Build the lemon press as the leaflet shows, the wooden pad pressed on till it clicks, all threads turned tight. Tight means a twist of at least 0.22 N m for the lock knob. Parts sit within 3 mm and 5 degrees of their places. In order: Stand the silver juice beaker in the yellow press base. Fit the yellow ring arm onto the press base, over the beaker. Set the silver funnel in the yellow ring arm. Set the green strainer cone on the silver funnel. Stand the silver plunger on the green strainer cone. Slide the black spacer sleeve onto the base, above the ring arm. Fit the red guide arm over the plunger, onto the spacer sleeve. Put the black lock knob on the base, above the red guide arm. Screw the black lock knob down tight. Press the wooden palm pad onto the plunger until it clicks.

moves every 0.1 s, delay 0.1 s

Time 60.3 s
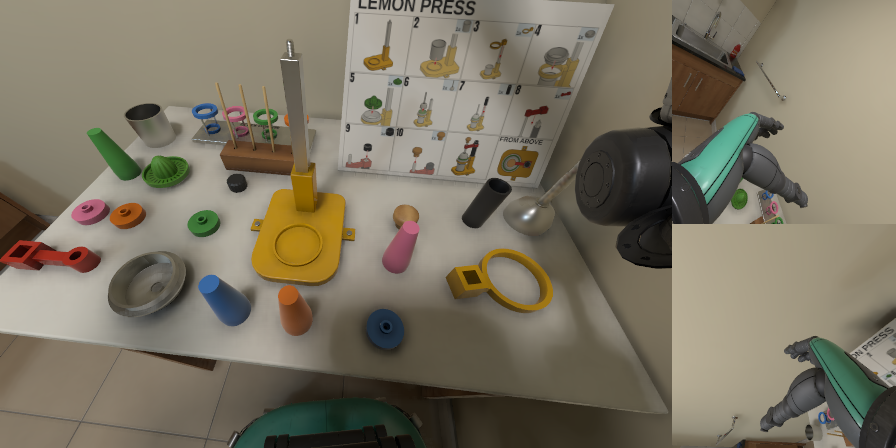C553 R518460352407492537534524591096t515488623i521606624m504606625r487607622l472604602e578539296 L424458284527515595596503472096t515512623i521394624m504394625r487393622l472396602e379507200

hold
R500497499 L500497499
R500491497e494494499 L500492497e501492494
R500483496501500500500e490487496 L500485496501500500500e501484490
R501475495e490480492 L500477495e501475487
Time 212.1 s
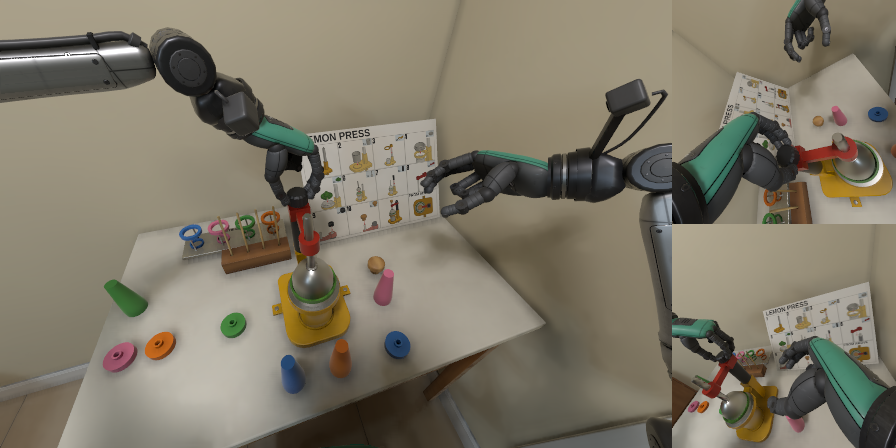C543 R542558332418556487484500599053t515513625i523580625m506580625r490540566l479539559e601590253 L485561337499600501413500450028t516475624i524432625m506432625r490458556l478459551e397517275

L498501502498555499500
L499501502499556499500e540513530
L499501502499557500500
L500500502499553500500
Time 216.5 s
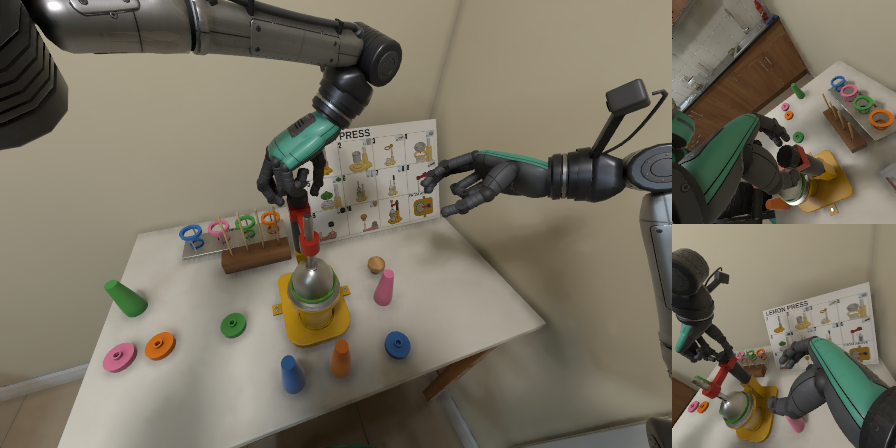C543 R542558332418556487484500599053t515513625i523580625m506580625r490540566l479539559e602590253 L485561337500600500594500533045t516483624i524423626m507423625r490460566l479461560e449503289

Lt499495500i500506500m500505500
L500500500
Li500506500m500505500
Lt500496500i500506500m500505500
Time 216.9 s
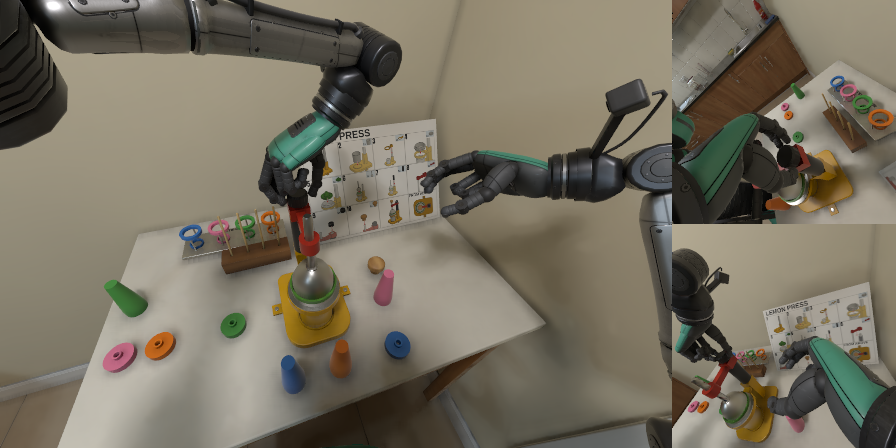C543 R542558332418556487484500599053t515513625i523580625m506580625r490540566l479539559e601590253 L485562337500600500594500533037t515480624i524428626m507427625r490460566l479461560e449503289

Li500506500m500505500
L500500500500502500500t500497500i500506500m500505500
L500500500500511500500t501500500i500502500m500501500
L500499500500523500500t501492499i499505499m500503499r500500499l500500499
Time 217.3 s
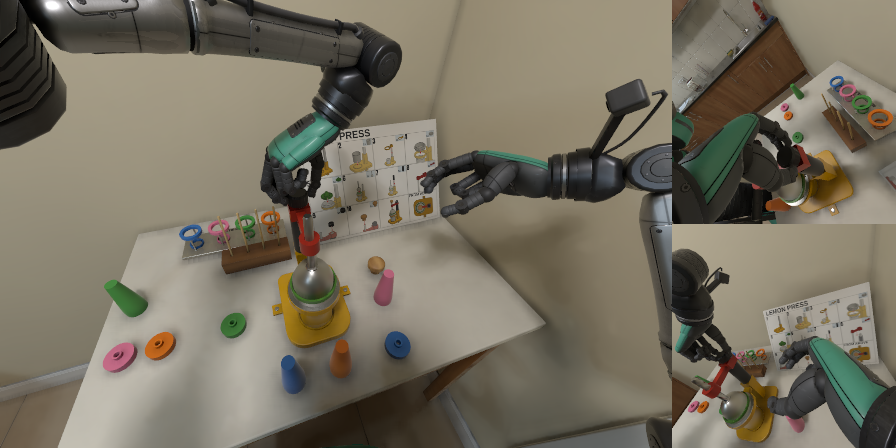C543 R542558332418556487484500599053t515513625i523580625m506580625r490540566l479539559e602590253 L485562337500600500595500531031t515478624i524433626m507431626r490460566l479461560e449503289

L500499500500538500500t501483496i499508497m499506497r500500497l500500497e482483491
L500500500500549499500t501478494i498511496m499509496
L499500499499555499500r500500497
L499499499499556500500t501479494i498512497m500510497r500500497l501499498e459488486
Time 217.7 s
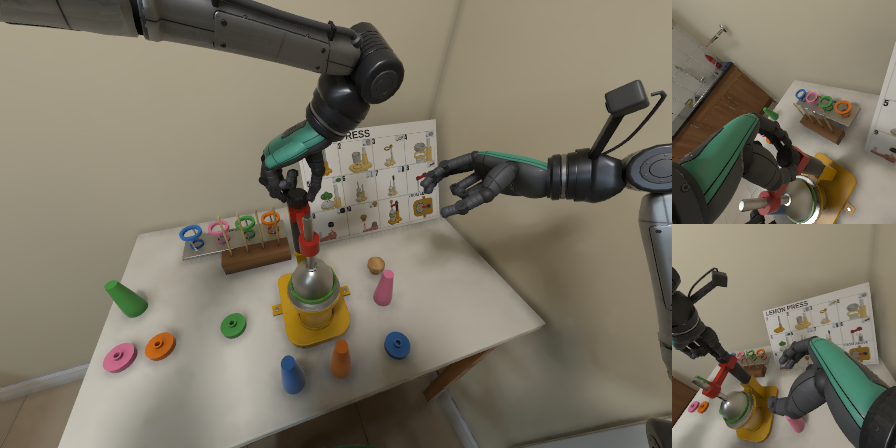C543 R542558332418556487484500599053t515513625i523580625m506580625r490540566l479539559e601590253 L485562338500600500597500475028t516476624i524433625m506432625r490460563l479461557e442498286

L499499499500556500500l501499498
L498500499500556500500t500479494r500500497l501499498e450498483
L498500499500556499500t499479494r500499497l500500498
L498501499499556499500e448513483
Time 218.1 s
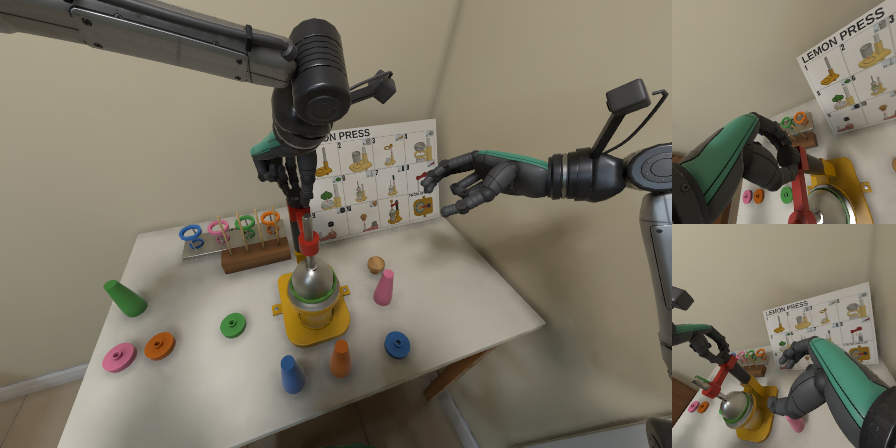C543 R542558332418556487484500599053t515513625i523580625m506580625r490540566l479539559e601590253 L485561337500600500550500413028t517476624i523433626m506433625r490460560l479460555e424495280

L498501499499556499500r500499497l500500498
L498501499499556499500e456524485
L497501499499554499500
L497502499499552499500t498479494r500499499l500499499
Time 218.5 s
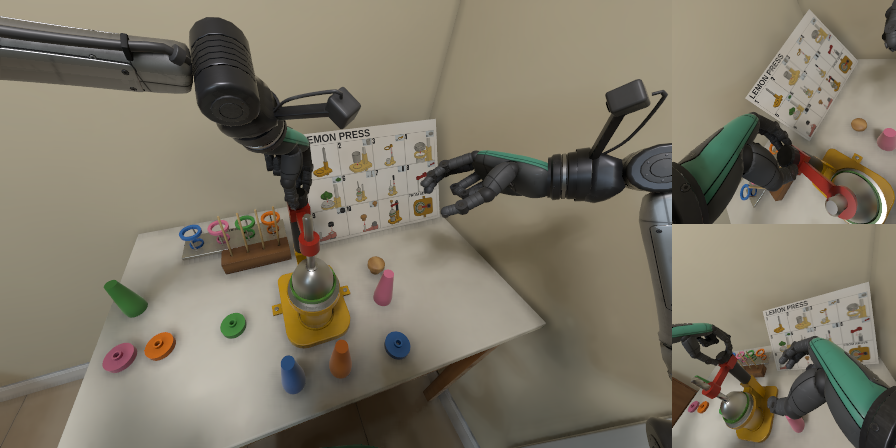C543 R542558332418556487484500599053t515513625i523580625m506580625r490540566l479539559e601590253 L485561337500600500473500404028t516476624i524433626m506432625r490459557l479460552e405502273

L497502500499550499500
L498502501499549499500e489543510
L497502501499551499500r499499499l500499499
L497502502498553499500
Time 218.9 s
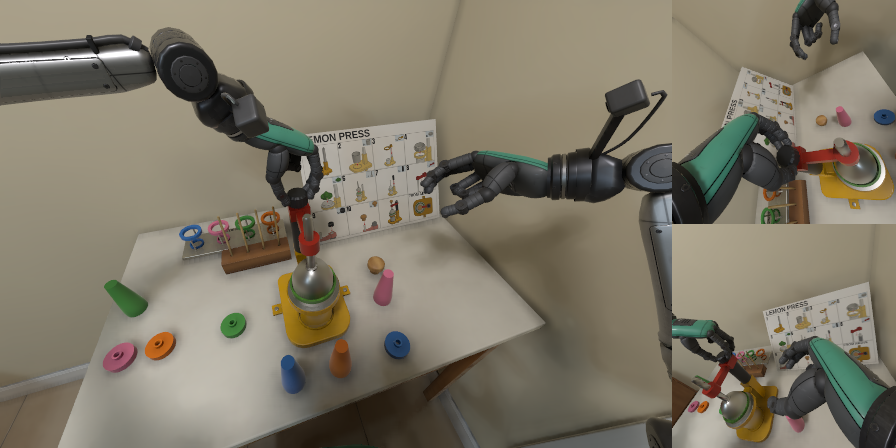C543 R542558332418556487484500599053t515513625i523580625m506580625r490540566l479539559e601590253 L485561337500600501417500444028t515476624i523433626m506432625r490458556l478459552e397515274

L498502502498555500500
L498502502498556500500
L498502502498557500500
L499502503498557500500e550506528
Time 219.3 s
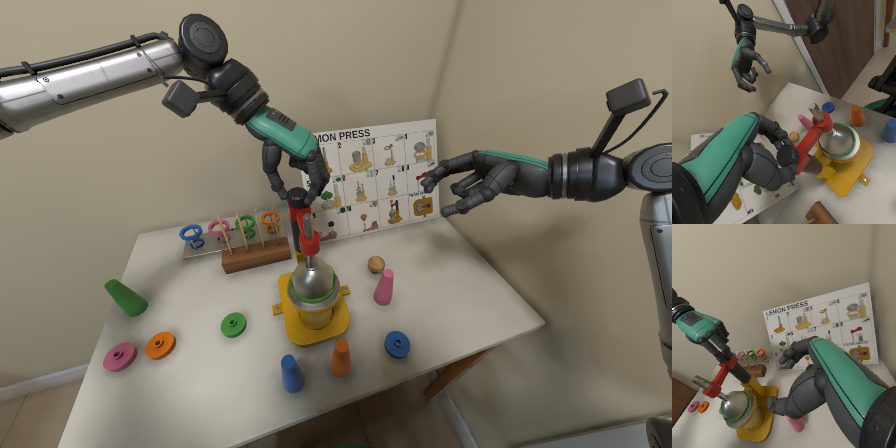C543 R542558332418556487484500599053t515513625i523580625m506580625r490540566l479539559e601590254 L485561338500600501402499518028t515475624i524433626m506432625r489457556l478458551e404526283

L499502503498551500500e549497522
L499501502499540500500
L500501502499526500500
L500501502499512501500
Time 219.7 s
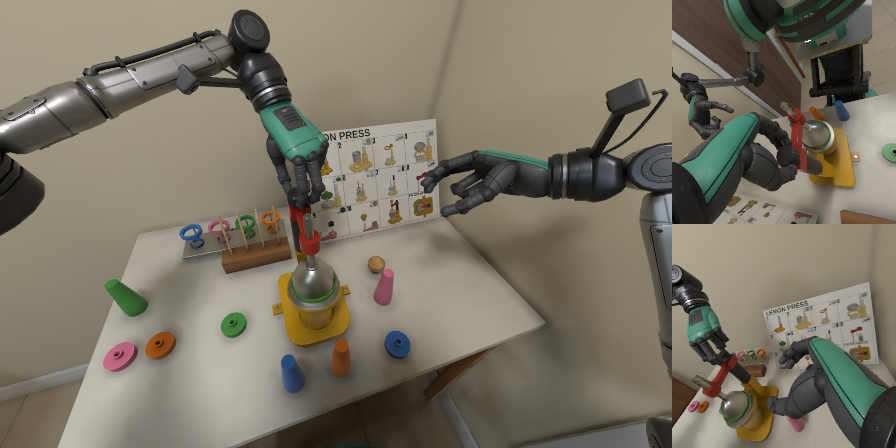C543 R542558332418556487484500599053t515513625i523580625m506580625r490540566l479539559e601590254 L485561338501600501432500574028t515475624i524433626m506432625r489457556l478458551e421527292

hold
L500501502499500501500
hold
hold
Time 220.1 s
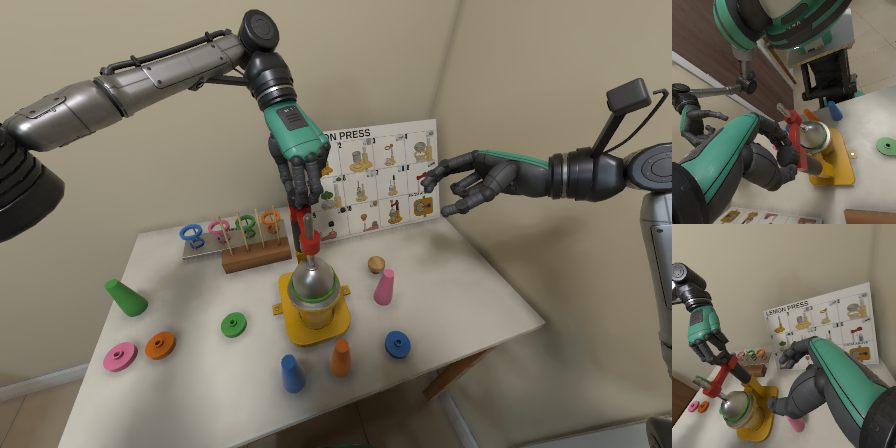C543 R542558332418556487484500599053t515513625i523580625m506580625r490540566l479539559e602590254 L485561338500600500437500578028t515475624i524433626m506432625r489457556l478458551e425527293

L500500502t499490498i499507499m500505499
Lt499500500i500501500m500501500
Lt500501500i500499500m500499500
Lt500502500i500499500m500499500
Lt500502500i500498500m500498500
L500501501499498500500t500503500m500498500
L500501500500489500500t500506500i499492499m500493499r500500503l501502502
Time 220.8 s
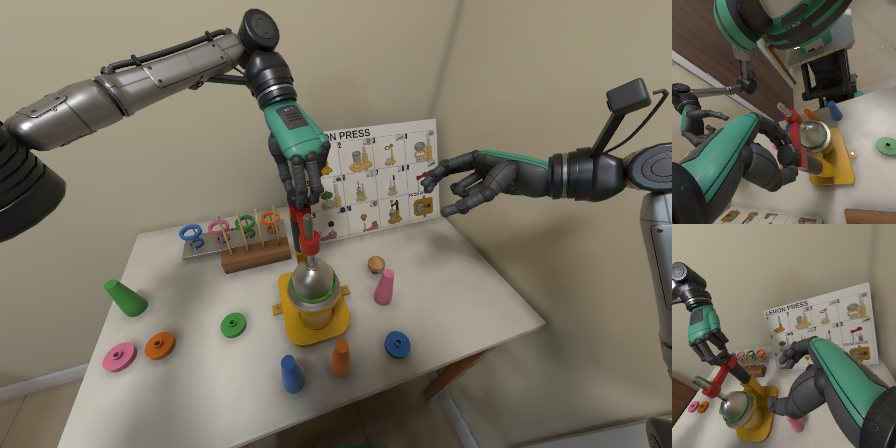C543 R542558332418556487484500599053t515513625i523580625m506580625r490540566l479539559e602590253 L485561338500600500437500578033t515478624i524430626m506429626r489457556l478458551e426527293

L499501499500477500500i499491498r500501504l500501502e475499491
L498500499500462500500i499494499m500496500r500502507l500501504
L498500499500450500500i500499500l500501503
L499501498500444500500r500500504l501502504e451494473
